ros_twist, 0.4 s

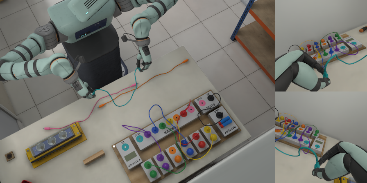R 561 -167 1042, 8 42 -90, 98 -18 0, 1, tips 12 30 105, 13 51 105, 6 38 55. L 561 74 1043, 7 -41 -91, -99 -17 0, 2, tips 12 -28 104, 14 -49 106, 5 -37 56. Base. Camera 1077 -223 2180, -34 19 -92, 50 86 -1

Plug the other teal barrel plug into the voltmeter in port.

right_twist: {linear: {x: 0.000, y: -0.003, z: 0.000}, angular: {x: 0.00, y: 0.00, z: 0.00}}
right_gripper: {position: 0.000}
right_thumb: {thumb_x: 0.000, thumb_y: 0.000, thumb_z: 0.000}
right_index: {index_x: 0.000, index_y: 0.000, index_z: 0.000}
right_middle: {middle_x: 0.000, middle_y: 0.000, middle_z: 0.000}
left_twist: {linear: {x: 0.000, y: -0.003, z: 0.000}, angular: {x: 0.00, y: 0.00, z: 0.00}}
left_gripper: {position: 0.000}
left_thumb: {thumb_x: 0.000, thumb_y: 0.000, thumb_z: 0.000}
left_index: {index_x: 0.000, index_y: 0.000, index_z: 0.000}
left_middle: {middle_x: 0.000, middle_y: 0.000, middle_z: 0.000}
cmd_vel: {linear: {x: 0.002, y: -0.230}, angular: {z: -0.006}}
